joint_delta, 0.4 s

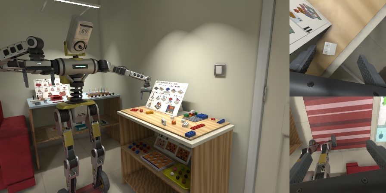R joints 106 75 -83 117 -76 108 -136, 350 -330 351, 0 0 -100, 0 -100 0, 110. L joints 111 116 -126 61 105 -80 -124, 116 668 90, 11 -27 -96, -93 -38 0, 84. Torso joints 484. Base. Camera 1383 -564 442, -71 68 -18, 70 72 -2

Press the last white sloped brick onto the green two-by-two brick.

L489529518541504546672461 B500500500
